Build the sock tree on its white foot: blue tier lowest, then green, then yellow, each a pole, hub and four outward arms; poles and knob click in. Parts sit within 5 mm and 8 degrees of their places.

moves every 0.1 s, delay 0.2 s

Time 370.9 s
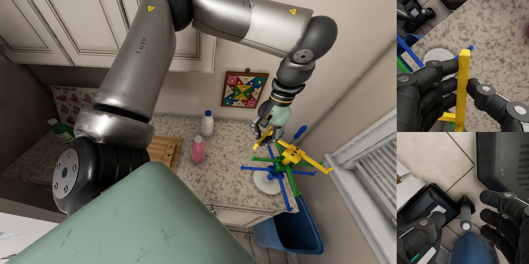C548 R562778176500600500428500570040t500470645i523528646m500528646r477528646e583632175 L559594326498599489431507572006t500512645i523488646m500488646r477489647e487507343 E545548

Lt500477488i500515493m500515493
L488498501500500499500
hold
hold
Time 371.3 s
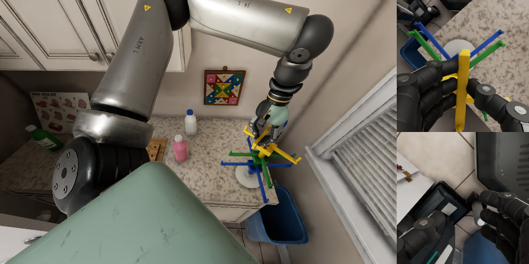C548 R558778177499600501428499570040t500470645i523528646m500528646r477528646e578632176 L555594326498599490431506572006t500512645i523488646m500488646r477489647e480506345 E545548

L507501499
hold
hold
hold
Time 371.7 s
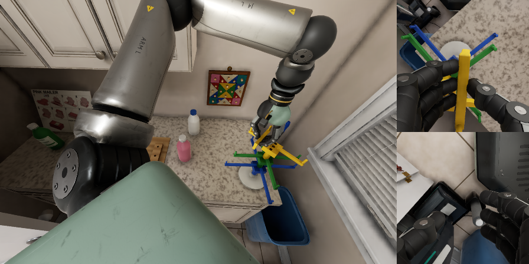C548 R562778176500600500428500570040t500470645i523528646m500528646r477528646e583632175 L558594326498599490431506572006t500512645i523488646m500488646r477489647e487506343 E545548

hold
hold
L500495501
L505491502e504491492
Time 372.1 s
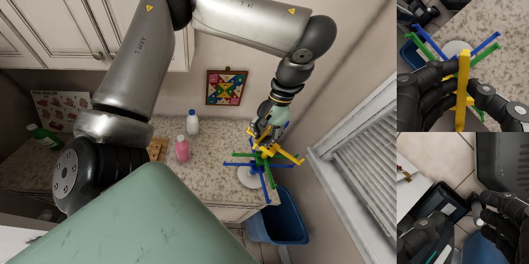C548 R561778176500600500428499570040t500470645i523528646m500528646r477528646e581632176 L557594326498599490431506572006t500512645i523488646m500488646r477489647e485506344 E545548

L513491505e510487487
L520493509e518492487
L528499514e528501488
L536505520e537507486
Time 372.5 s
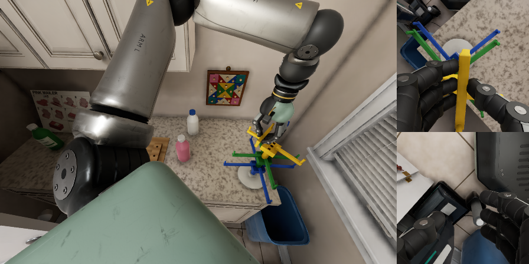C548 R561778176500600500428500570040t500470645i523528646m500528646r477528646e582632176 L560591327498599490431506572006t500512645i523488646m500488646r477489647e487503340 E545548

L540509521e541513485
L539510520501501499500e541517485
L533512517
L526513514
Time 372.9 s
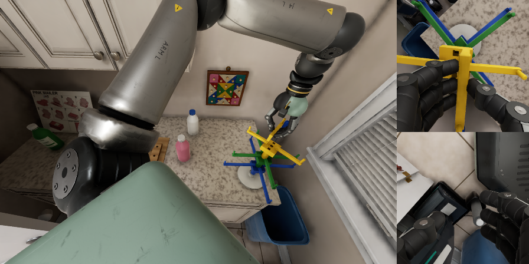C548 R561778176500600500428499570040t500470645i523528646m500528646r477528646e582632176 L575593335498599489431506572006t500512645i523488646m500488646r477489647e502506335 E545548

L516513509
L506511504
L501507502
hold
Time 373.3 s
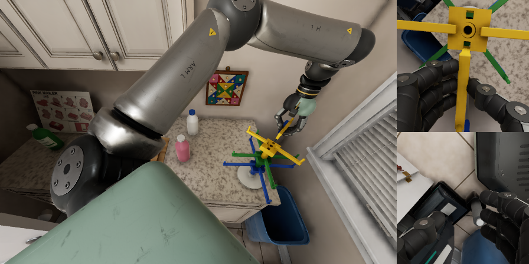C548 R560778176499600500428499570040t500470645i523528646m500528646r477528646e581632176 L587599341498599490432506573006t500512645i523488646m500488646r477489647e515513330 E545548

L498499500
hold
hold
hold
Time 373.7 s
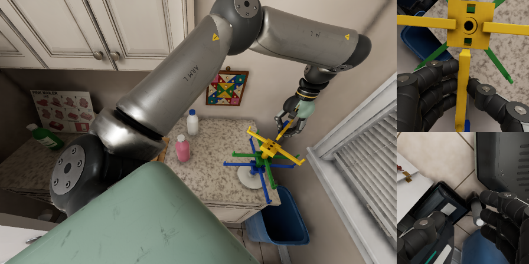C548 R561778176500600500428499570040t500470645i523528646m500528646r477528646e581632175 L589601342498599490432506573006t500512645i523488646m500488646r477489647e516514330 E545548

L497500499
L496501499
L495502498
L494502497499501499500
L494502497
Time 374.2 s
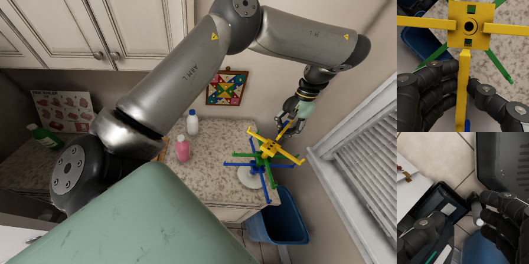C548 R560778176500600500428499570040t500470645i523528646m500528646r477528646e581632176 L588601342498599490432506573006t500512645i523488646m500488646r477489647e515514330 E545548

L494503498
L495503498
L496504498
L497504498500501499500
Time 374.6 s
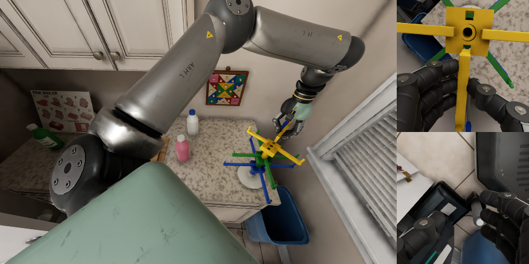C548 R561778176500600500428499570040t500470645i523528646m500528646r477528646e581632176 L587602341499599489433507574006t500512645i523488646m500488646r477489647e513514332 E545548

L498505499
L498505500
L498505500
L498505500
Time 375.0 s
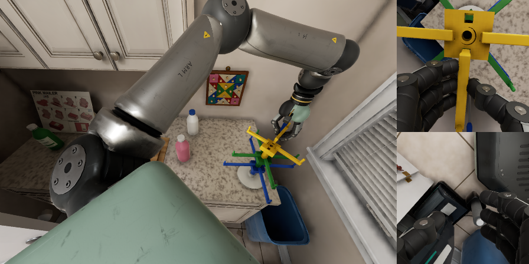C548 R561778176500600500428499570040t500470645i523528646m500528646r477528646e581632176 L586604340500599489433508574006t500512645i523488646m500488646r477489647e512515334 E545548

L498505500
L498504500
L498504499
L498504499
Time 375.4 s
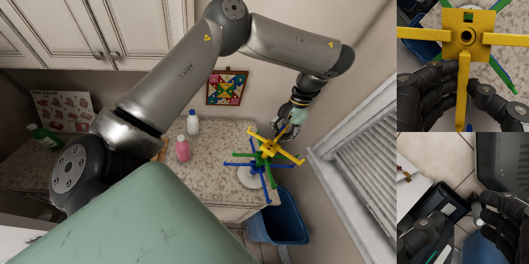C548 R561778176500600500428499570040t500470645i523528646m500528646r477528646e581632176 L586607340500599489433508574006t500512645i523488646m500488646r477489647e512516335 E545548

L498504500
L498504500
L498504500
L498503500
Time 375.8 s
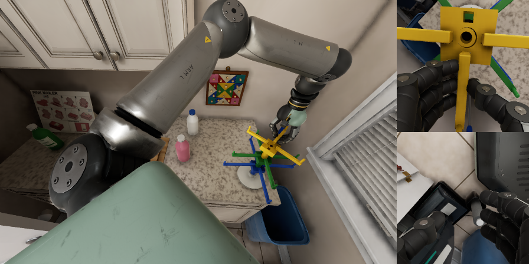C548 R561778176500600500428499570040t500470645i523528646m500528646r477528646e581632176 L586609340500599489433508574006t500512645i523488646m500488646r477489647e513518335 E545548

hold
L498499500
hold
hold
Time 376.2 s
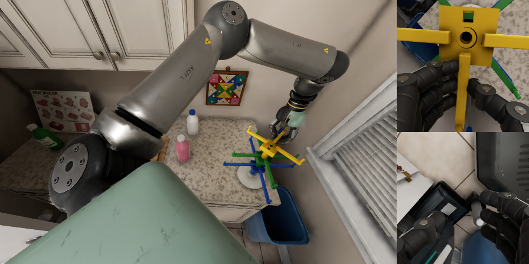C548 R561778176500600500428499570040t500470645i523528646m500528646r477528646e581632176 L586610340500599489433508574006t500512645i523488646m500488646r477489647e513518336 E545548

Li500513494r500517492
hold
hold
L500499498500505500500
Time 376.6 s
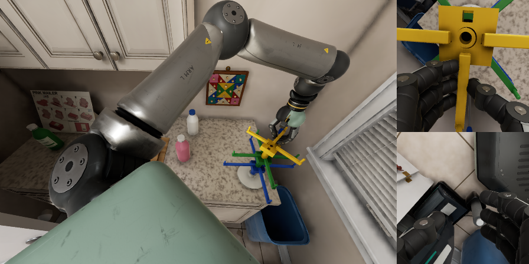C548 R561778176500600500428499570040t500470645i523528646m500528646r477528646e581632176 L586610340500599489433508574006t500512645i523488646m500488646r477489647e513518335 E545548

L502498496500510500500t500481492i500511496m500512495r500513495
L504498493500515500500t500485494i500510497m500510496r500512496
L504499492500518500500t500487495i500508497m500509496r500510496
L503499491500520500500t500488495i500507497m500508496r500509496
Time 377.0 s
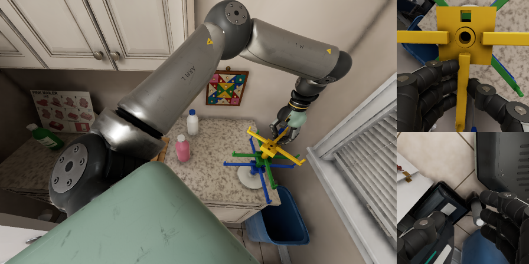C548 R561778176500600500428499570040t500470645i523528646m500528646r477528646e581632175 L587610339499599489439508579006t500512645i523488646m500488646r477489647e514518334 E545548

L503499490500522500500t500489496i500506498m500507497r500508497
L502499490500523500500t500490496
L501499490500522500500i500505498m500506498r500507497e509500490
L500499490500521500500t500490496e507501492
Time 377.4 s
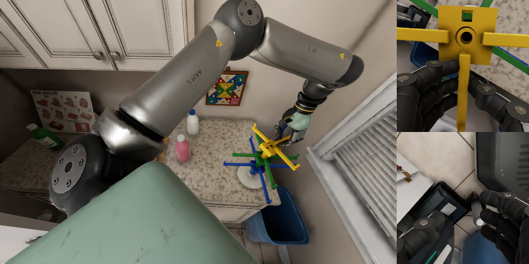C548 R561778176500600500428499570040t500470645i523528646m500528646r477528646e581632176 L589610336495599490465508593007t500513646i523488646m500489646r477489647e518516329 E545548

L499499491500518500500t500491496e506499492
L499499492500516500500r500506497e505497492
L498499494500512500500t500491497m500505498e504497493
L498499496500507500500
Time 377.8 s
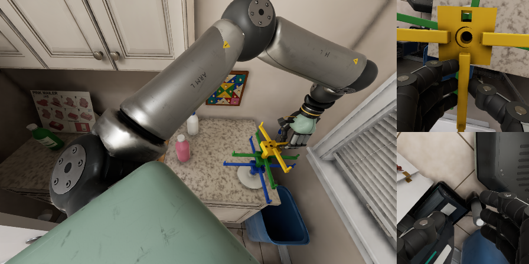C548 R560778176499600500428499570040t500470645i523528646m500528646r477528646e581632176 L590610332493599492493508599008t500513646i523488646m500488646r477489647e521515325 E545548

Lr500506498
Li500504499
hold
Lt500493497i500503499m500504498r500505498
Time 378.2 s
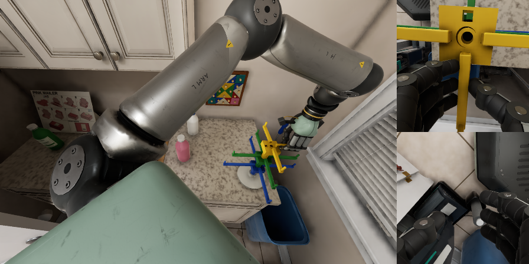C548 R560778176500600500428499570040t500470645i523528646m500528646r477528646e581632176 L590610330491599493508508599008t500514646i523488646m500488646r477489647e522514323 E545548

Lt500498499i500501499m500501499r500502499
Lt500501500i500500499m500499500r500499500
Li500499500
Lt500501500m500499500r500499500
Lt500501500i500499500m500499500r500499500
Lt500503500i500497500m500497500r500497500
Lt500507499i500493500m500494500r500494499
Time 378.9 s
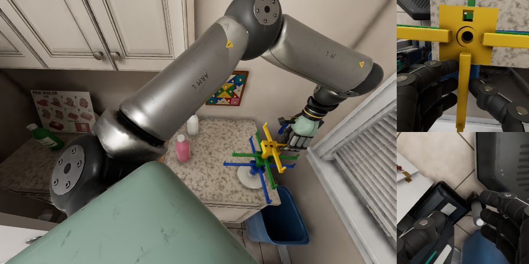C548 R561778176500600500428499570040t500470645i523528646m500528646r477528646e581632176 L590610330491599493508508599011t500515646i523486646m500487646r477487647e522514323 E545548

Lt500506499
Lt500504499i500496500m500497500r500496500
Li500499500
Lt500500499i500501500
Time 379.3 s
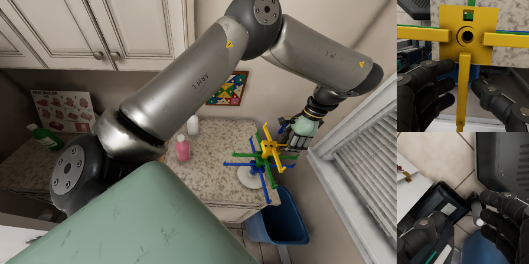C548 R560778176500600500428499570040t500470645i523528646m500528646r477528646e581632176 L590610330491599493508508599020t500520645i523481646m500482646r477483646e522514323 E545548

Lt500499500
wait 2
L498493500
L497486500
L493482500500499499500
L485482501499498500500
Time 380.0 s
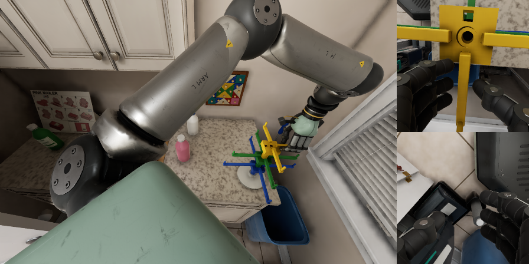C548 R560778176500600500428499570040t500470645i523528646m500528646r477528646e581632176 L590609330491599493508508599022t500521645i523481646m500481646r477481647e522514323 E545548

L471486504499497500500
L458492506500495500500
L450498507500494500500
L447502507500493500500
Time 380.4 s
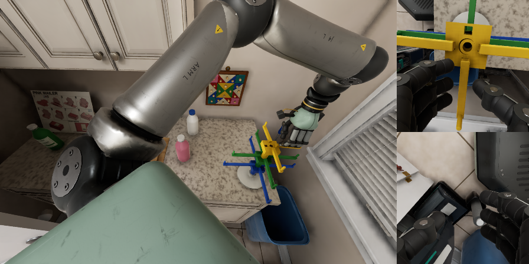C548 R560778177500600500428499570040t500470645i523528646m500528646r477528646e581632176 L586603331492599492506508599022t500520645i523481646m500481646r477481647e515509327 E545548

L446506507500493500500e455496525
L450509506500494501500e459499521
L456515504499494501500e466508521
L467520503499496500500e474518522
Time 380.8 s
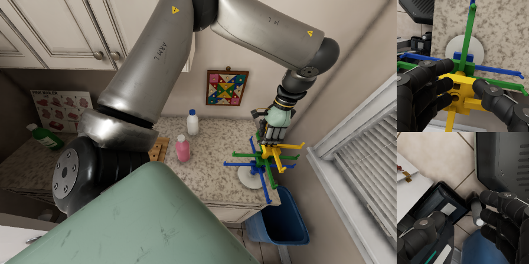C548 R561778176500600500428499570040t500470645i523528646m500528646r477528646e582632175 L565602333493599492496508600021t500520645i523481646m500481646r477481647e495505339 E545548

L480520503500498500500e487519516
L490516502
L497509499500499501500
L499502498
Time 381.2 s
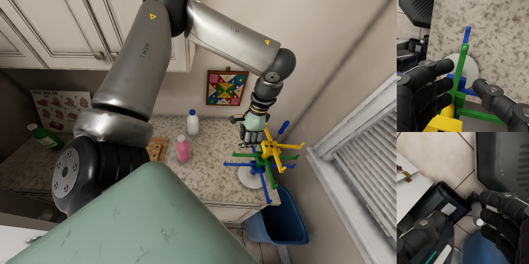C548 R561778176500600500428500570040t500470645i523528646m500528646r477528646e582632176 L548611335494599491489508599021t500520645i523481646m500481646r477481647e483511347 E545548

hold
hold
B499501501
B495507510
